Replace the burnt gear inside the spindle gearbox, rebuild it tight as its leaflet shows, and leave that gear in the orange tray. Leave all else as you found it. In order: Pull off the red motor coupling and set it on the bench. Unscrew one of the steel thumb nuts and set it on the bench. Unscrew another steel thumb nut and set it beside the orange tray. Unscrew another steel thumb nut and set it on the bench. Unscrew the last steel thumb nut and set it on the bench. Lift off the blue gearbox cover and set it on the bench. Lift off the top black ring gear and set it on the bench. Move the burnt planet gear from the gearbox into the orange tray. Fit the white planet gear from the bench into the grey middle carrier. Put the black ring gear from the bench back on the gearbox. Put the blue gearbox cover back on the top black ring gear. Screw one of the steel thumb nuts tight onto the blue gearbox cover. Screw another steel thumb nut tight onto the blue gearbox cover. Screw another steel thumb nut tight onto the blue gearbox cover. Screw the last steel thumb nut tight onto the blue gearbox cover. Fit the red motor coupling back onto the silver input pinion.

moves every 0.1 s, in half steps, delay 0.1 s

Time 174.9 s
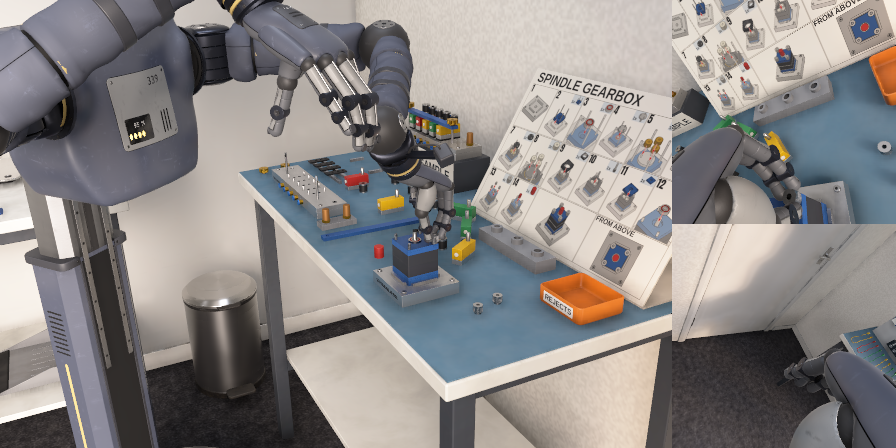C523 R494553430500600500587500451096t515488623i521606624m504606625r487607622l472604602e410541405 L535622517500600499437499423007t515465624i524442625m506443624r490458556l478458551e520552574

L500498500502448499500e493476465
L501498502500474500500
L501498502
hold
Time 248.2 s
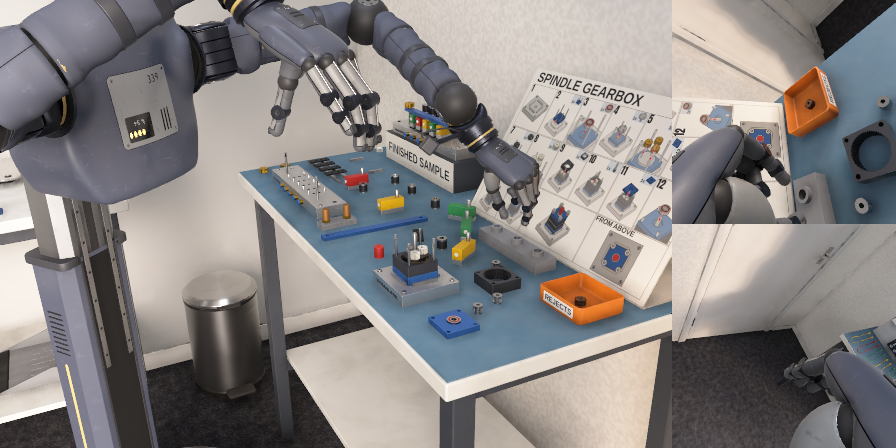C523 R494553430500600500587500451096t515488623i521606624m504606625r487607622l472604602e410540405 L571623537520597517434500575015t515474624i515431626m507457574r490460566l479461560e514546611

L449498611501488502500
L449498611500490500500
L449500611500490500500
L451500610501488502500
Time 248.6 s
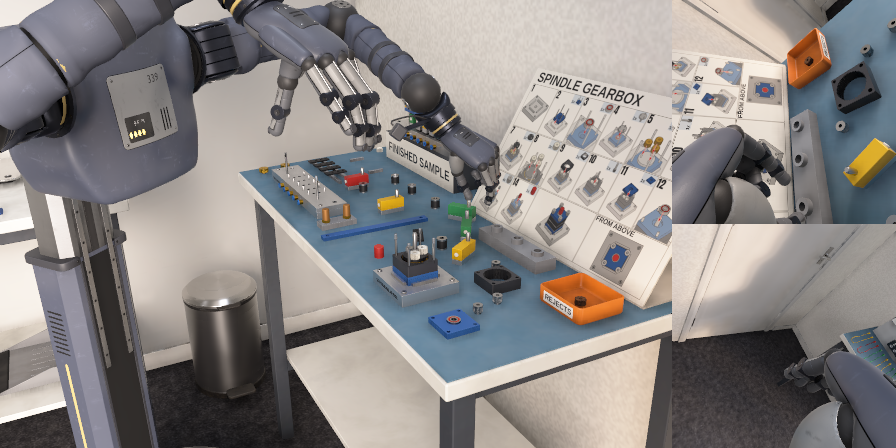C523 R494553430500600500587500451096t515488623i521606624m504606625r487607622l472604602e410540405 L560622561519597518428501570015t515474624i515431626m507457574r490460566l479461560e500549634

L451498610501488502500
L451498610501488502500
L452500612503486501500
L453500611503486501500
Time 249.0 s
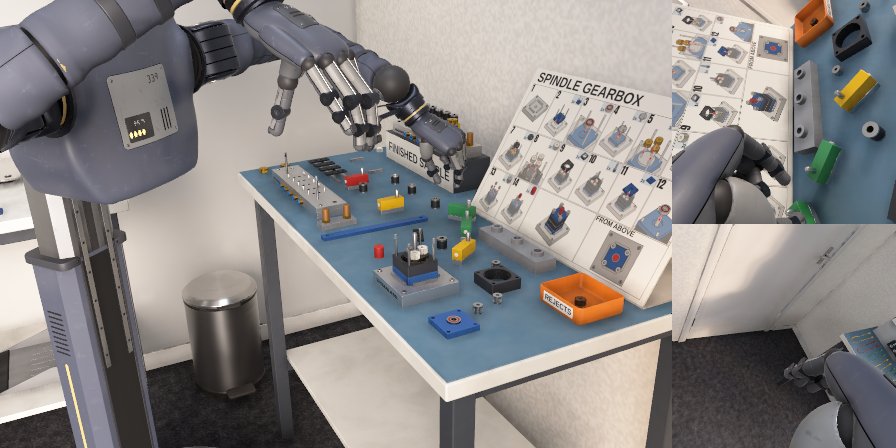C523 R494553430500600500587500451096t515488623i521606624m504606625r487607622l472604602e410540405 L549622586516597520422500562015t515474624i515431626m507457574r490460566l479461560e478555652

L455500610501484502500
L455500610500484500500e388520526
L456500611500484500500e392516517
L456500611501482502500e397512509
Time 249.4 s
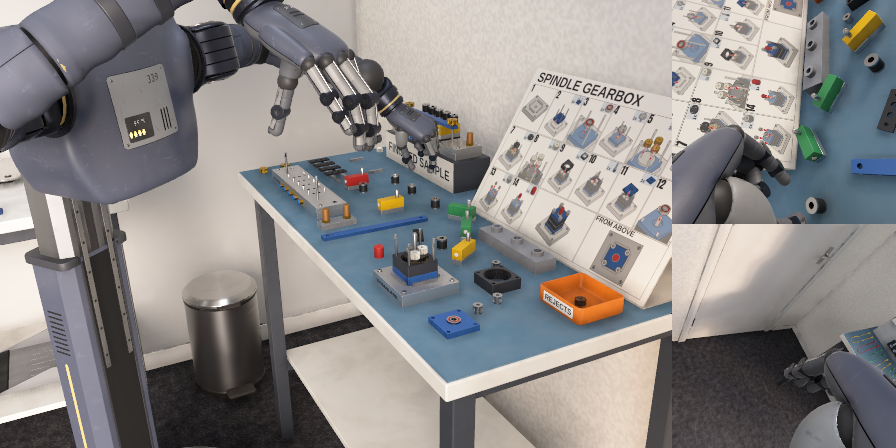C523 R494553430500600500587500451096t515488623i521606624m504606625r487607622l472604602e410540405 L539622611514597522415500553015t515474624i515431626m507457574r490460566l479461560e452560661

L457502613501480502500
L461502611500478500500
L462502613500478500500e427496494
L462502613500478500500e430496492
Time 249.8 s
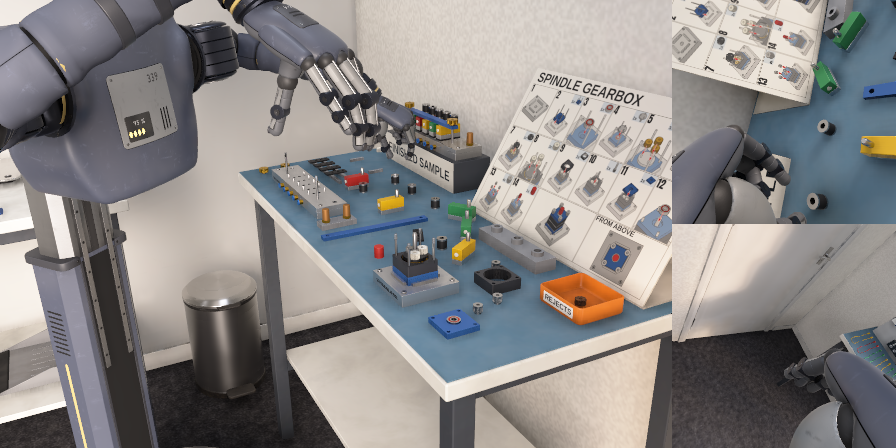C523 R494553430500600500587500451096t515488623i521606624m504606625r487607622l472604602e410540405 L529622636510597524408500539015t515474624i515431626m507457574r490460566l479461560e431561662

L462502613501478502500e444494491
L463502614501476502500e456492491
L463504614500474500500e460494491
L464504613502474499500e470498492
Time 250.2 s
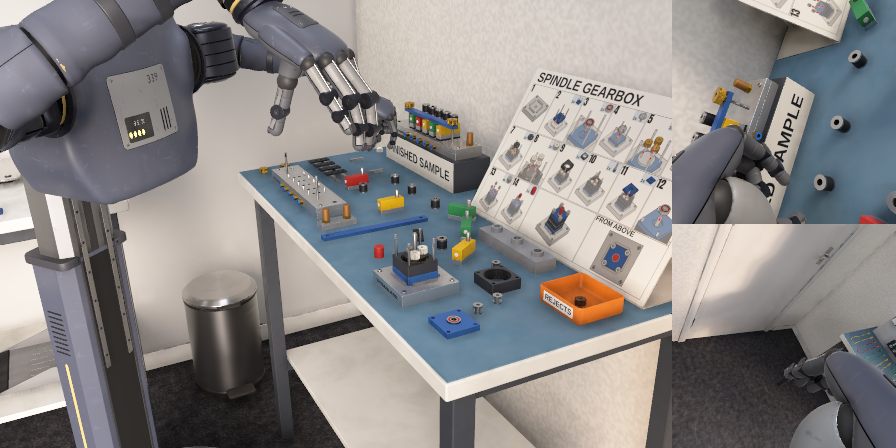C523 R494553430500600500587500451096t515488623i521606624m504606625r487607622l472604602e410540405 L521623661505597525402500522015t515474624i515431626m507457574r490460566l479461560e418560660

L464504613503474501500e478498494
L465502615500474500500e485504495
L465502615500474500500e491506496
L467506614503476501500
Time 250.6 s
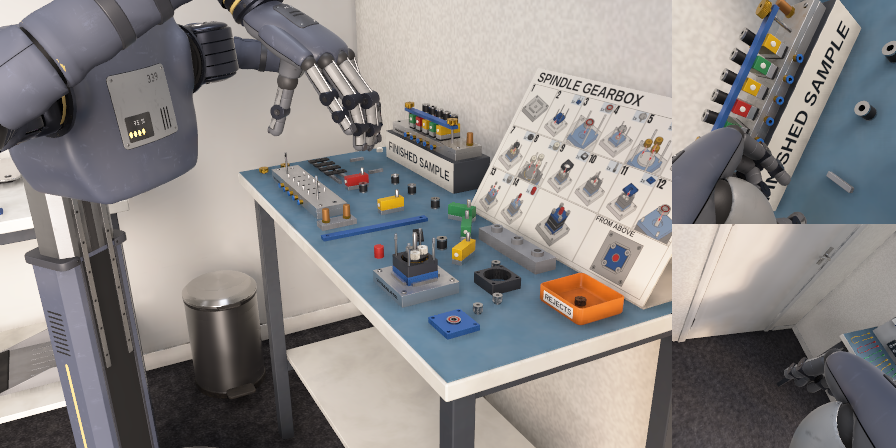C523 R494552430500600500587500451096t515488623i521606624m504606625r487607622l472604602e410540405 L513623687501597525400500502015t515474624i515431626m507457574r490460566l479461560e413560658

L477510615503476501500
L495512614502478499500
L524522600500484500500
L548532583500490500500
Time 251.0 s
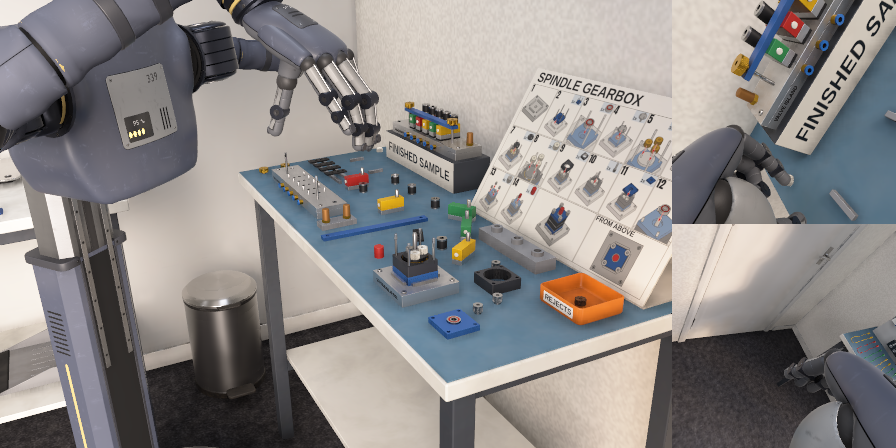C523 R493553430500600500587500451096t515488623i521606624m504606625r487607622l472604602e410540405 L509626712496597525401500485015t515474624i515431626m507457574r490460566l479461560e418562659

L559530561503494501500e591536505
L557524538e583532500
L546520524e570524496
L535514517
